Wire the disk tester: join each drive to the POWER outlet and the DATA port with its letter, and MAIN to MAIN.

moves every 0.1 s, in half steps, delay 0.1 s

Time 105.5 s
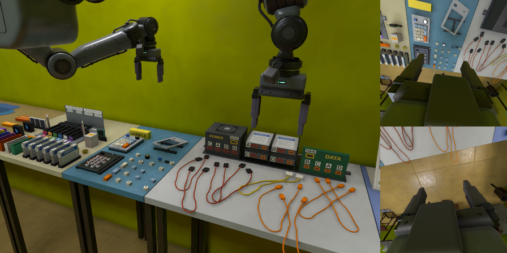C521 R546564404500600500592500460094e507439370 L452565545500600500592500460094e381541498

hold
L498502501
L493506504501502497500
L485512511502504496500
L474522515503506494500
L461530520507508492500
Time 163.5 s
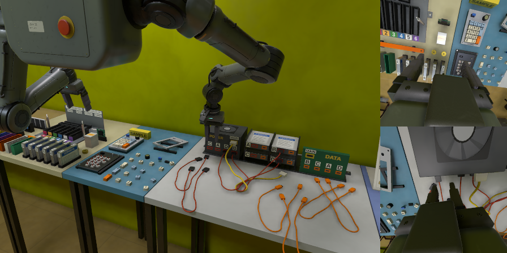C521 R518629530504599514596500472030e548535459 L373597546510597524591500460094e357573451

R479548503500498500500
R490532503
R497516502
hold
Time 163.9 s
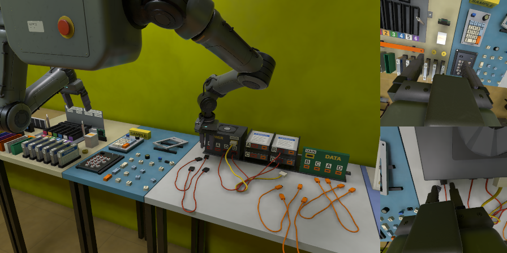C521 R514637530504599514596500473030e544539460 L373597546510597524591500460094e357573451

hold
hold
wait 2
R501504502503500501496
R503508505506500499500
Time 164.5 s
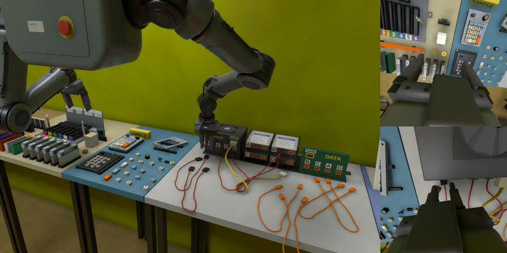C521 R514637530504599514596500473030e544539460 L373597546511597524591500460094e357573451

R501514506508500498500
R501520506508500498500
R502528503506500499500
R501534502
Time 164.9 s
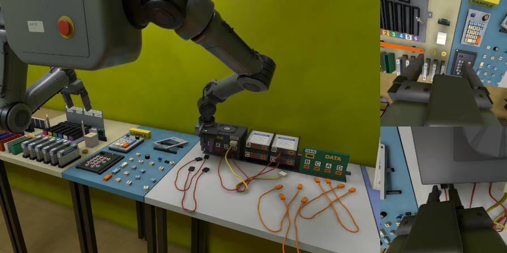C521 R515642531505598520596500473026e544541458 L373597546511597524591500460094e357573451

R498536501
R499534498
R498524492e497504502
R497512490
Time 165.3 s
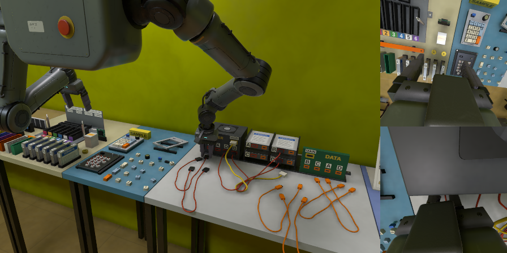C521 R515648531505598520596500473026e542543458 L373597546510597524591500460094e357573451

R499504494
hold
hold
R500500500500500500474
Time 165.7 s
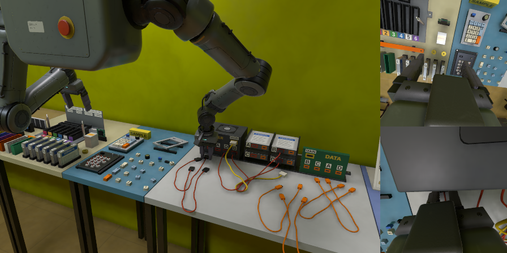C521 R514649530505598520596500473026e542543458 L373597546511597524591500460094e357573451

hold
hold
hold
hold
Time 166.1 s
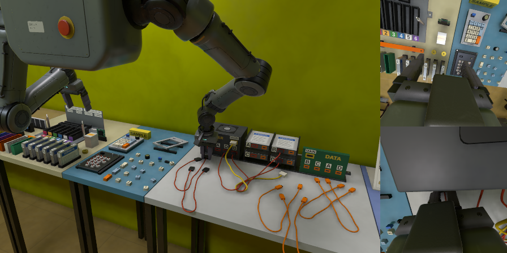C521 R515649530505598520596500473020e542543458 L373597546511597524591500460094e357573451

hold
R500488500
R500472500
R504450500
R510430497
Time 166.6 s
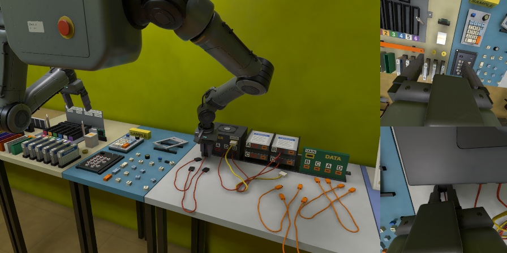C521 R514645530505598520596500473020e543542458 L373597546511597524591500460094e357573451

R513420495
R518424492500502500500
R532442487e528466484
R546462480500504500500
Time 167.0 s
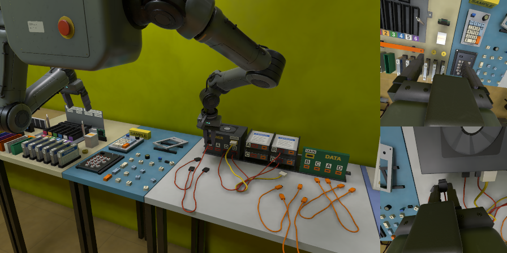C521 R518628528506598521596500472020e549536454 L373597546511597524591500460094e357573451

R564482471498506501500
R580494463498508501500
R588500461500508500500
R590500460502508499500
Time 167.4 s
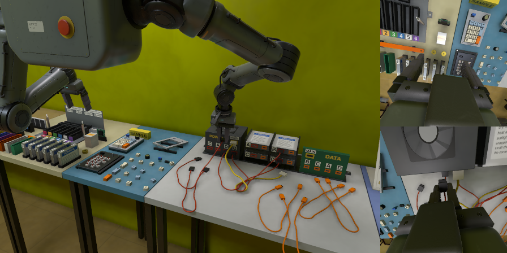C521 R534625522506598519594500467020e556530446 L373597546511597524591500460094e357573451

R587500459500508500500
R585502463500508500500e518474462
R571512471500506500500
R553522479500504500500
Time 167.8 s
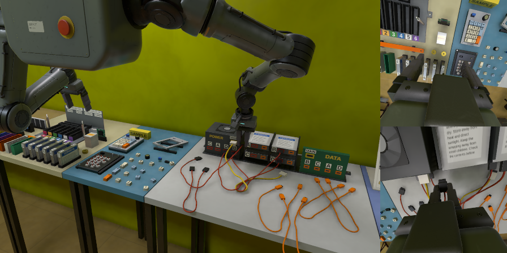C521 R553625513508598519592500462020e560525435 L373597546511597524591500460094e357573451

R532540487
R519552494
R512554498
R511548499
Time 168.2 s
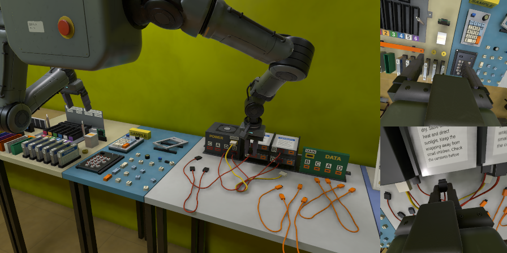C521 R559635511508598519592501461020e560526434 L373597546510597524591500460094e357573451

R509534504
R506516510
R504504507
R502500503
